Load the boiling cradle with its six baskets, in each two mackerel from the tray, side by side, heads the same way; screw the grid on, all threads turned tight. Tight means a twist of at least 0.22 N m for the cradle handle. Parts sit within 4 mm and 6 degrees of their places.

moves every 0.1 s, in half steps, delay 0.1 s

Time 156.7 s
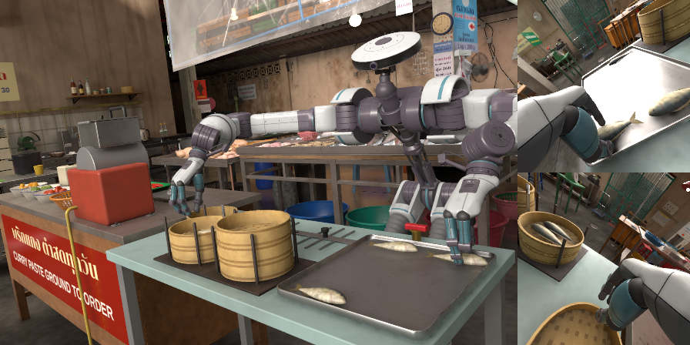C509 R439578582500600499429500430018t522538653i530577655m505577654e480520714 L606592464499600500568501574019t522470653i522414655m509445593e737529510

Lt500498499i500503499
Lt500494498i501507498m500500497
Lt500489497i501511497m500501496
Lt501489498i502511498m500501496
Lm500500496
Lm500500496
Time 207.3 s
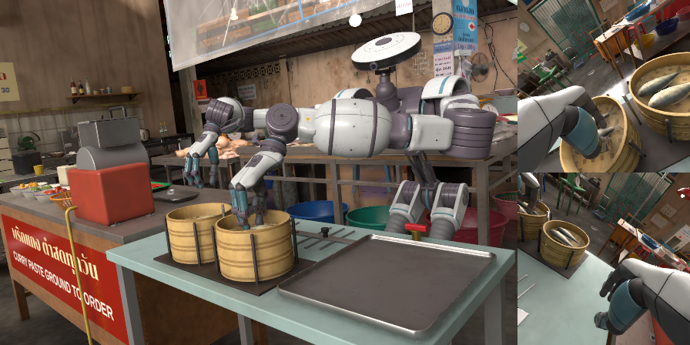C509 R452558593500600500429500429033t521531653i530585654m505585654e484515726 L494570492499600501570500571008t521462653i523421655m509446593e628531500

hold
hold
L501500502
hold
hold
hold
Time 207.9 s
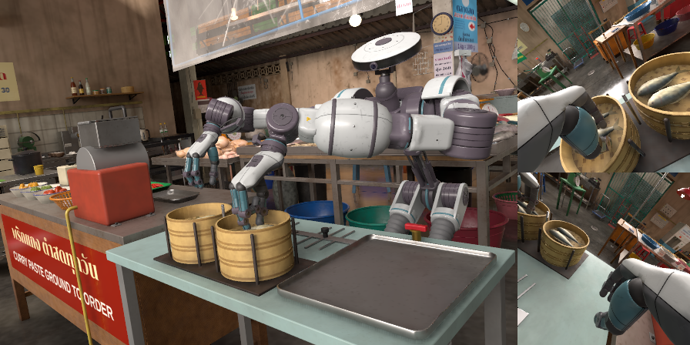C509 R452558593500600500429500429033t521531653i530585654m505585654e484515726 L494570492499600501570500571008t521462653i523421655m509446593e628532500

L497492497i500501500
L496484495499502498500t500496499i500505499m500500498
L496472495t500499500i500501500m500499500
L493468495t500498500i500502500
L484472487t501495499i501505499m500500498e484480506
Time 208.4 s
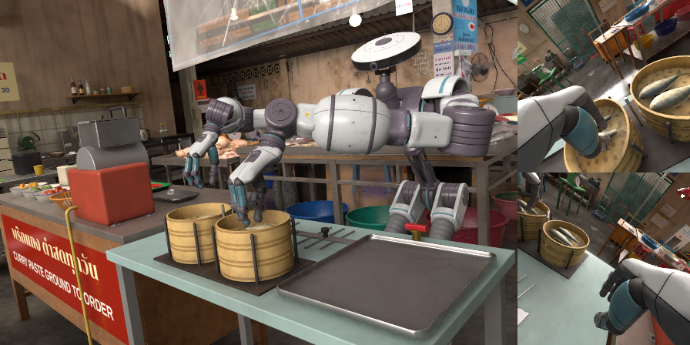C509 R452558593500600500429500429033t521531653i530585654m505585654e484515726 L494566492500600500571500571005t521461653i524424655m509445593e627530500

L475482476t500501500i500501500m500501500e476482509
L470490473t500502501i500497501m500500501e473488512
L471494474i499496501e472496513
L480496482e479498509
L488498489e491496505
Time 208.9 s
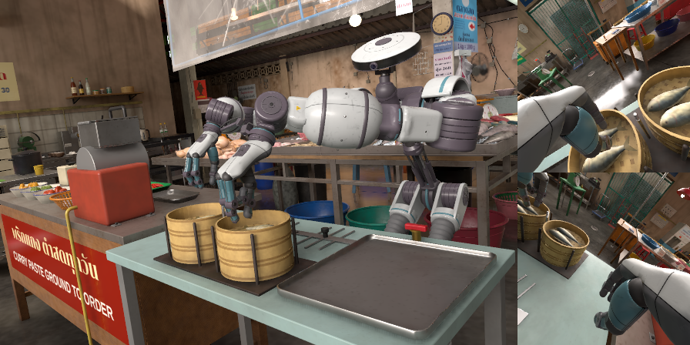C509 R452558593499600500429500429033t521531653i530585654m505585654e484515726 L488563487500600500571500571006t522461653i524424655m509445593e622527503

hold
L497498497
hold
hold
hold
L499512498
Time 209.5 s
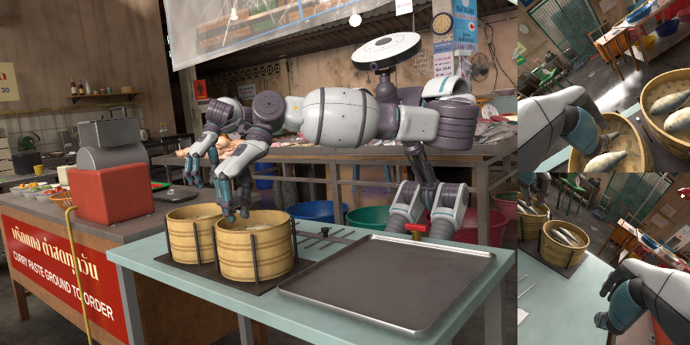C509 R452558593500600500429500429033t521531653i530585654m505585654e484515726 L486562485500600500571500571006t522461654i523423655m509445593e620526504

L497522497501498502500
L496532495
L496532495
L499528498
L500518500
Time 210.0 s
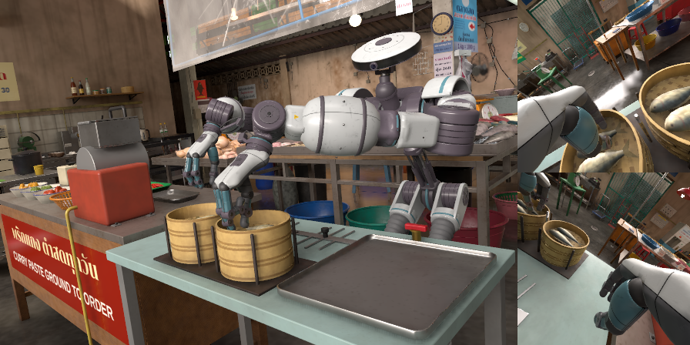C509 R452558593500600500429500429033t521531653i530585654m505585654e484515726 L486568484499600501570500571006t522461654i523423655m509445593e620529504

L500510500
hold
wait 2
L501500502
L503502503502500499500
L505502503
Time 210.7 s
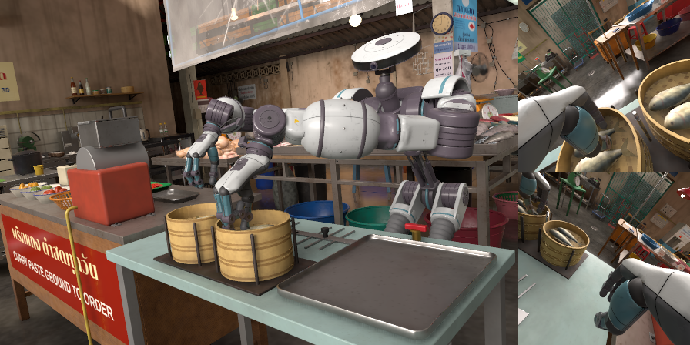C509 R452558593500600500429500429033t521531653i530585654m505585654e484515726 L486570484499600501570500571006t522461654i523423655m509445593e620530504

hold
L503504503
L501504502
hold
L500502500
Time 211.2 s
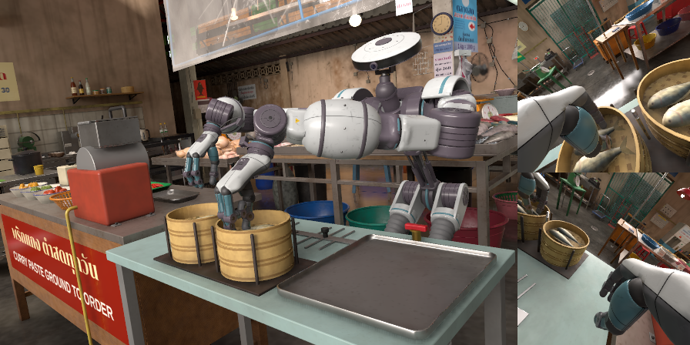C509 R452558593499600500429500429033t521531653i530585654m505585654e484515726 L486570485499600501570500571007t522461654i523422655m509445593e620531503

L499494498i500501499
L499484498
L499464498
L500448500e496468501
L498446501i500499501
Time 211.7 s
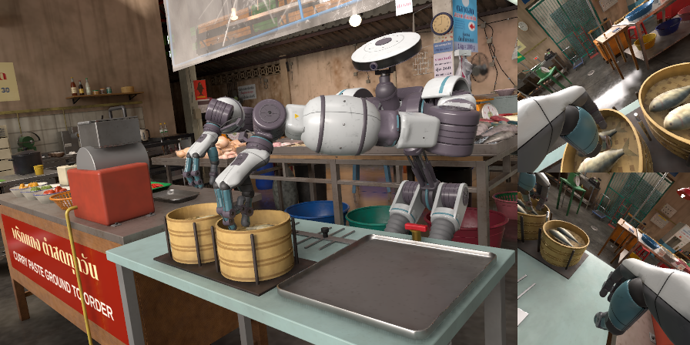C509 R452558593500600500429500429033t521531653i530585654m505585654e484515726 L486566485500600501570499571006t522461654i524424654m509445593e620529504

L498458501
L500478500
L500486497
hold
L500496500
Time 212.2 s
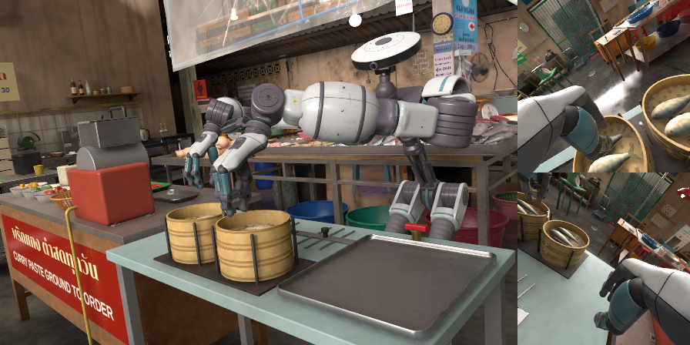C509 R452558593500600500429500429033t521531653i530585654m505585654e484514726 L486558485499600501570499571007t522461654i524422655m509445593e619524504

hold
hold
hold
L498508501t500497500i500503500
L497518503t500496499i500504499m500500499
L494530502t500492498i501508498m500501497
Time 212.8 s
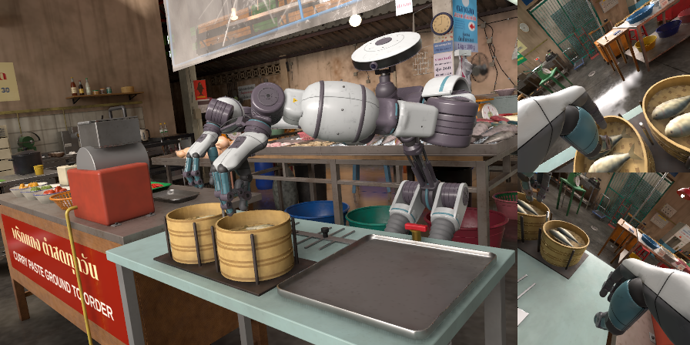C509 R452558593500600500429500429033t521531653i530585654m505585654e484514726 L486558485499600501570500571006t522461654i524423655m509445593e619524504

L494536502499502498500t500499500i500501500m500501500
L496534501m500500501
L498526501
L500512500
Li500499500
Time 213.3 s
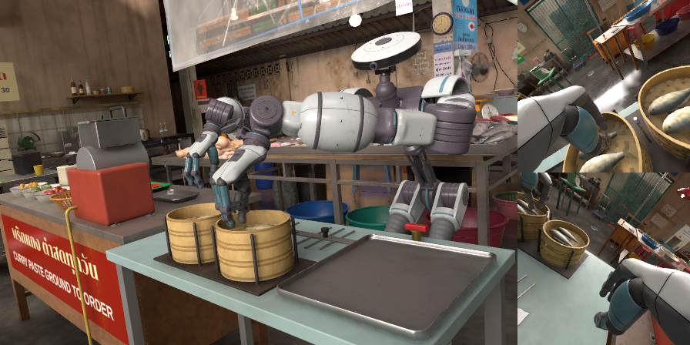C509 R452558593500600500429500429033t521531653i530585654m505585654e484514726 L485565485500600501571499571001t522458653i524426655m509446593e618528504

hold
L500500500
hold
L502504499
L502510499500498503500e505500496
L502516499
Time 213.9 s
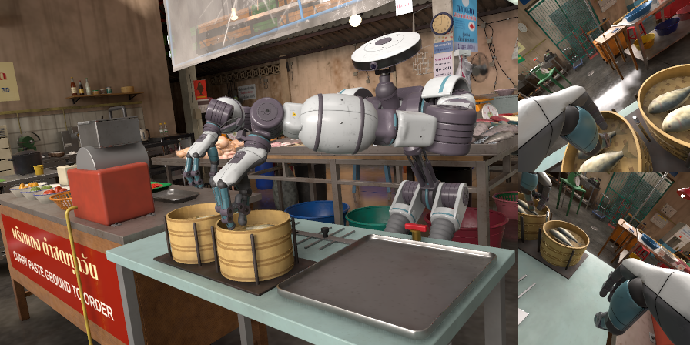C509 R452558593500600500429500429033t521531653i530585654m505585654e484514726 L485566485500600501571499571002t522458653i524425655m509446593e619529504

L502518499
L503516500
L503512503
L503506503
hold
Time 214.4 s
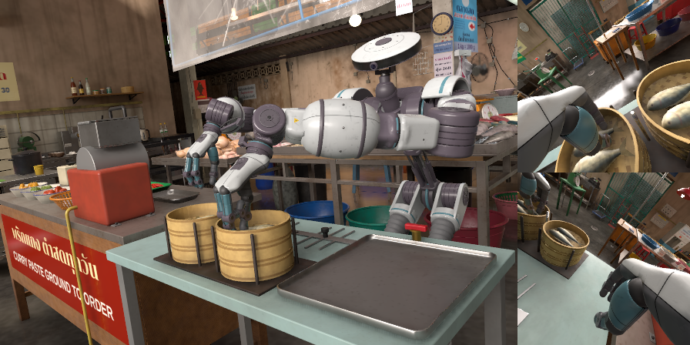C509 R452558593500600500429500429033t521531653i530585654m505585654e484515726 L486570485499600501570500571002t522458653i524425655m509446593e620530504

hold
hold
L500502500
hold
hold
hold
L501500502
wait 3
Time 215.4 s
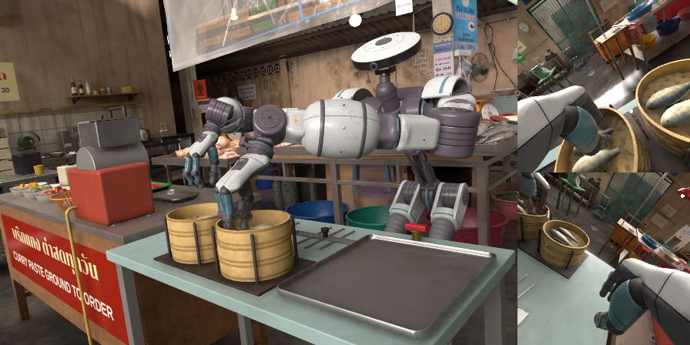C509 R452558593500600500429500429033t521531653i530585654m505585654e484515726 L486570486499600501570500571002t522458653i524425655m509446593e620530504

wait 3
L500492500
L500480500
L500460500
L500444500
L500438500e491466502
L498442501e494464502
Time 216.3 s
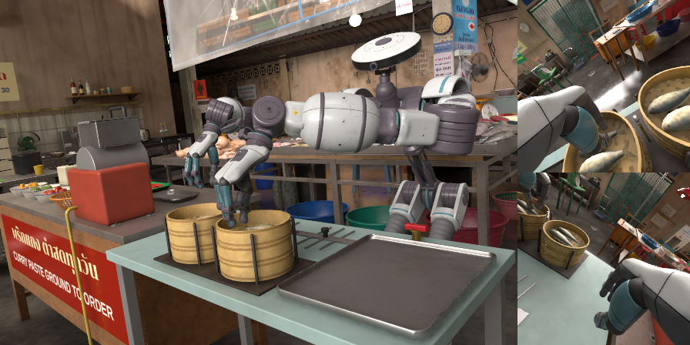C509 R452558593500600500429500429033t521531653i530585654m505585654e484515726 L486565486499600501570500571002t522458653i524425655m509446593e620527504

L500462500502500499500
L500476500
L500492500
L498494501
L500498500
